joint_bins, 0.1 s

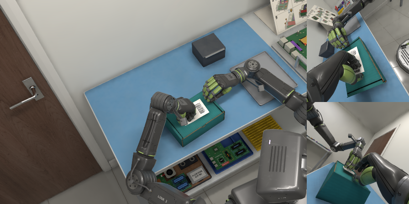R joints 59 22 -46 57 142 -77 -85, 534 -17 950, -12 83 -54, -9 54 84, 14, tips 15 32 124, 21 61 125, 4 61 125, -13 61 122, -27 63 110. L joints 68 32 -47 92 83 -93 -24, 496 115 935, -2 11 -99, -25 96 11, 20, tips 15 -29 124, 21 -63 125, 4 -64 125, -12 -65 122, -27 -67 109. Torso joints 335. Base. Camera -217 365 2231, 55 -11 -83, -38 -92 -13

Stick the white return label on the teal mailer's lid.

129 129 133 124 126 121 129 37 128 128 128 128 128 128 128 128 128 128 128 128 128 128 128 128 128 128 128 128 128 128 76 128 128 128 128 128 128 128 128 128 128 128 128 128 128 128 128 128 128 128
